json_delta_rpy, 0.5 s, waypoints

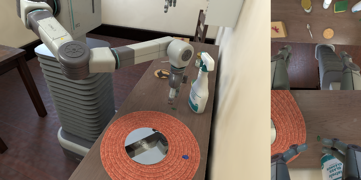R 643 -161 68, -1 0 -100, -2 100 0, 33, tips 0 -28 129, 12 21 131, -12 21 131. L 490 251 368, 0 0 -100, 0 -100 0, 126, tips 0 75 145, 12 -74 147, -12 -74 147. Camera 730 -813 600, -31 74 -60, 92 39 0

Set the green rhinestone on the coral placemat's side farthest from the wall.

{"right": {"position": {"x": 12.5, "y": 9.1, "z": -30.0}, "rotation": {"roll": 0.1, "pitch": -0.4, "yaw": -4.5}, "grip": 0.17, "thumb": {"thumb_x": 0.0, "thumb_y": 7.0, "thumb_z": 0.1}, "index": {"index_x": 0.0, "index_y": -2.0, "index_z": -0.1}, "middle": {"middle_x": 0.0, "middle_y": -1.2, "middle_z": 0.9}}, "left": {"position": {"x": 0.0, "y": 0.1, "z": 0.0}}}
